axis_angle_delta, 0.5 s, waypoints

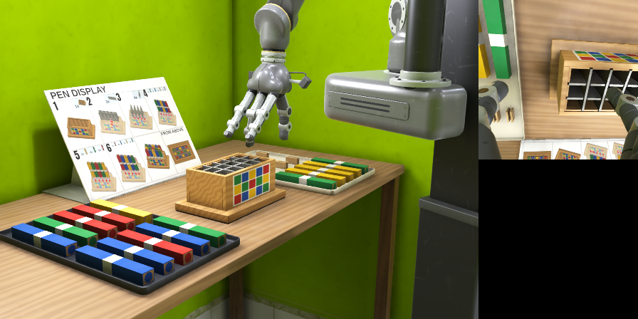R 479 53 156, 0 8 -100, -38 92 7, 133, tips 0 -80 176, 30 125 157, 0 77 178, -30 125 157. Base. Camera -644 863 433, 82 -53 -24, -54 -84 0

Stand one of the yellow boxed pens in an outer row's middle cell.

position: -0.1 -9.4 -2.0; rotation: 0.36 0.93 -0.04 1.4; gripper: 9.9; thumb: 0.0 1.3 0.0; index: 0.0 -0.1 0.0; middle: 0.0 -2.3 0.0; ring: 0.0 0.1 -0.1
base: 0.0 0.0 0.0
